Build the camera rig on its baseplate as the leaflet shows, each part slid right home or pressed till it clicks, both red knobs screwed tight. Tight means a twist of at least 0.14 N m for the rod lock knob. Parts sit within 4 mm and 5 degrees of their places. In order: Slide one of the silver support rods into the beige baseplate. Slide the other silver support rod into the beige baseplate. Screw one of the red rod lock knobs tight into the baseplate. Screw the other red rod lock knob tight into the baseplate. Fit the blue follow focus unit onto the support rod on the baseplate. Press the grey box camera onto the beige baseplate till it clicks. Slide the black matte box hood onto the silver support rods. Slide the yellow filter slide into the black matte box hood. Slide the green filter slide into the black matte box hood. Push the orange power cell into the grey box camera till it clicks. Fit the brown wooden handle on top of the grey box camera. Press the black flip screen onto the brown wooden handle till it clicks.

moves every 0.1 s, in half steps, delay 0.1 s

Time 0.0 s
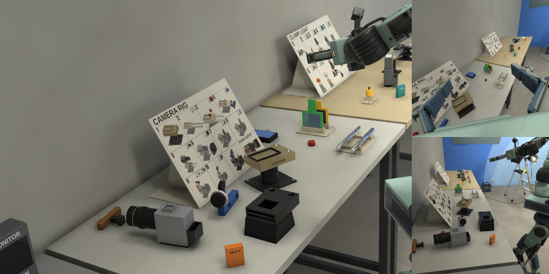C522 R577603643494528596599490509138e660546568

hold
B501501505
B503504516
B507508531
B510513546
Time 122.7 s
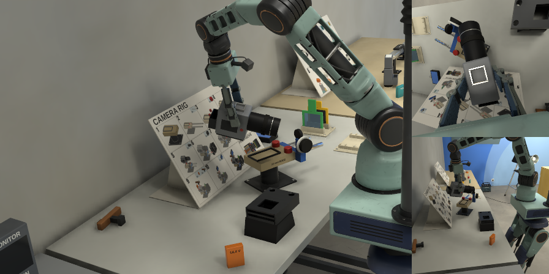C522 R509649670519596519479523405057e537560581

R553508539487440477500
R558518536484440477500
R557534531484440477500e498504533
R552550528484442477500
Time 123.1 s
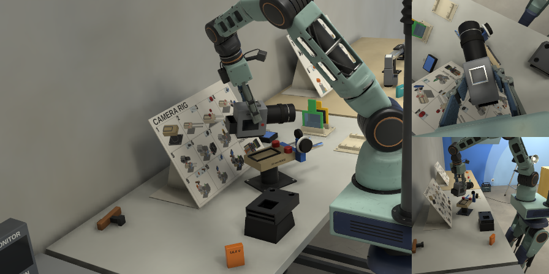C522 R521653679527594519527512405057e540559589

R532556515489458483500
R515554504493476490500
R504528499497490495500
R501506497
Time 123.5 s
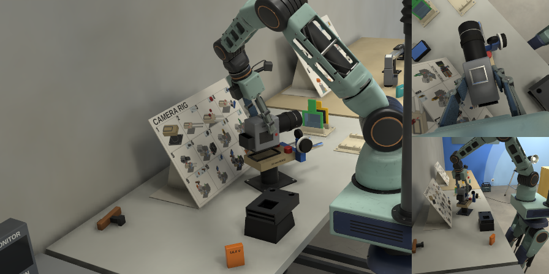C522 R528665682531593520553500415057e537561595

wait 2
R500494500502500499500
hold
R501498497
R502506496501500497500
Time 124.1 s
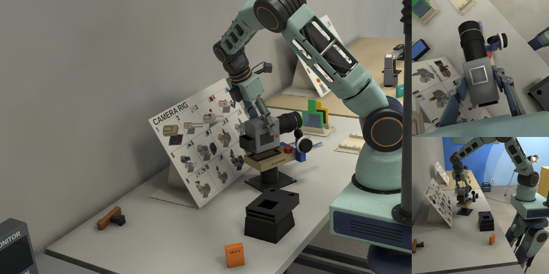C522 R528666682531593520554500416057e537562596

R502512496502500496500
R502512499
R501508497
R502508499
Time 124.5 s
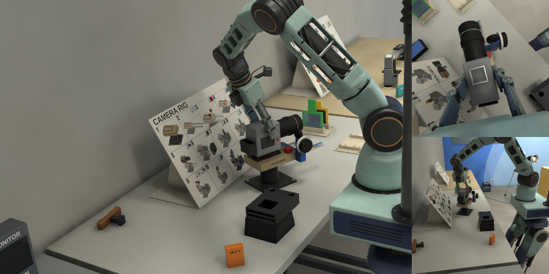C522 R528669682532592520554500416057e535563596

R500512500
R500510500
R500516500
R500522500
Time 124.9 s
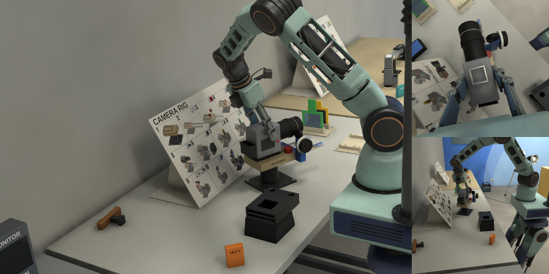C522 R528670682532592520553500415057e534564596

R500526500
hold
R500524500500500500500
hold
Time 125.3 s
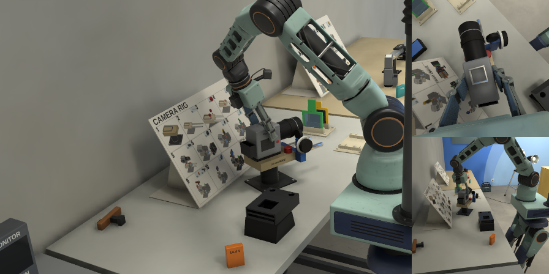C522 R528670681533592520553500415057e534564597

hold
R500518500
R500512500
R500506500e492506496
R500502500502500499500e494504494
R500496500e499500498
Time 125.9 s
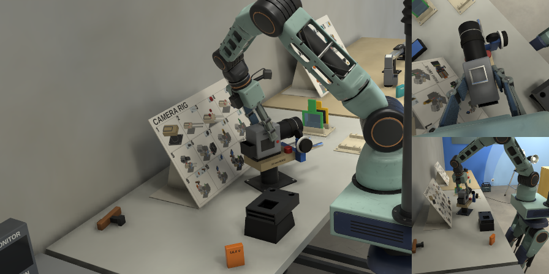C522 R528670681533592521553500415057e534564596

R500490500e499498496
hold
hold
hold
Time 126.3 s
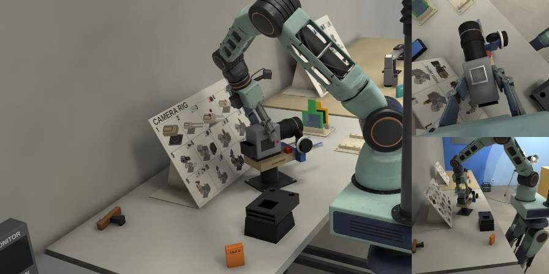C522 R528670681533592521553500415057e534564595

R501494497
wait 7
R502498499500500500519
hold
R499500498
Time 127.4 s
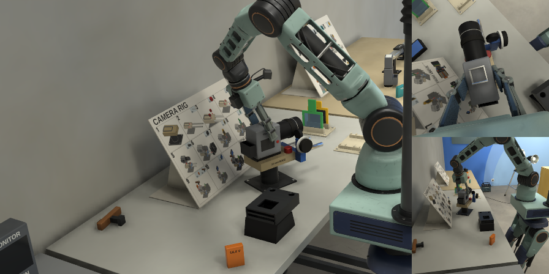C522 R528670682533592521553500415059e534564595

hold
hold
hold
R499496498
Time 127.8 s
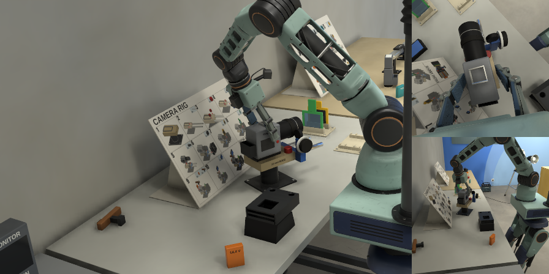C522 R528670681533592521553500415076e534564595

R492474496
R483450490502502499500
R475430481506508501500
R470424470511520502500
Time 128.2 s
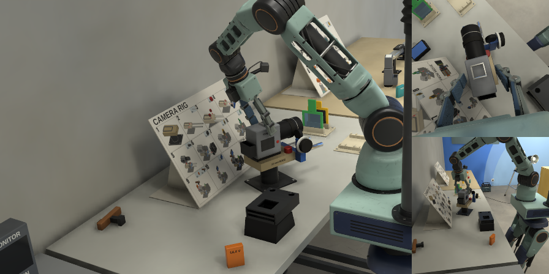C522 R525662680533592521552501415076e535562593

R475452445519536507500e507490438
R479488425526548509540
R484514419529554512540
R489524426531556513540
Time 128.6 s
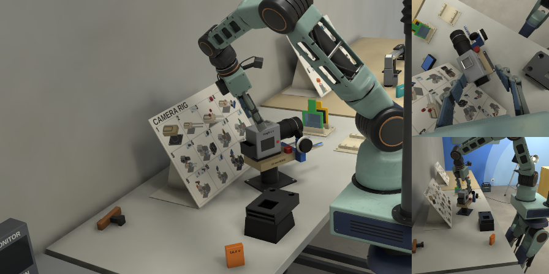C522 R520654667534590526525518405081e538559580

R492528431531556513538
R493528435532554515500e482532416
R494526437531554518500e483538413
R493524440531552518500e488542417
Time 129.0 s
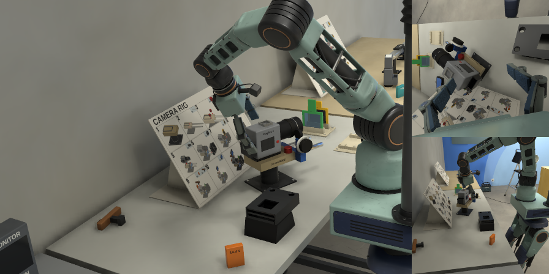C522 R518660651536587534483542411124e536564562

R493526440531552518500e490548417
R493526440531552520500e493554418
R493524440532552522500
R493524442532550522500
